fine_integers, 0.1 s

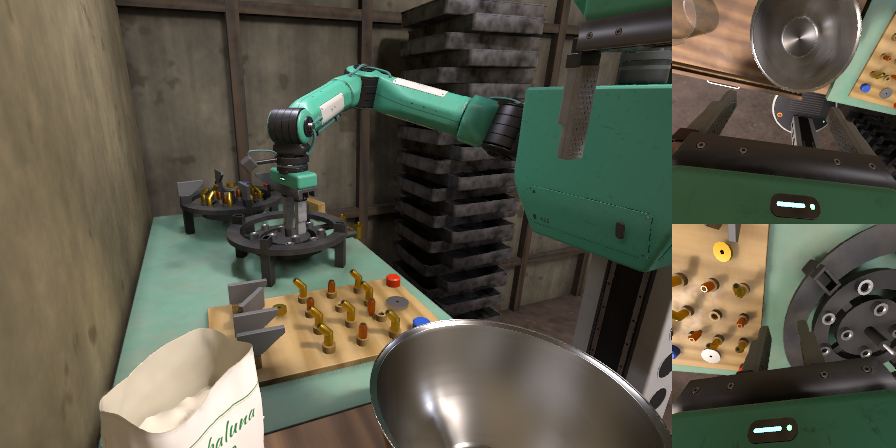R 597 -308 151, -1 -1 -100, 25 -97 1, 33. L 507 277 377, 0 0 -100, 0 -100 0, 110. Base. Camera 828 445 420, -38 -87 -32, -92 40 0
59745,-30815,15119,31086,4027,-144,3262,50695,27732,37726,31413,9,-35,11000,0,0,0

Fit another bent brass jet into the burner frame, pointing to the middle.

60535,-26979,13718,31352,1441,17,3262,50698,27739,37715,31407,9,-37,11000,-4,14,6
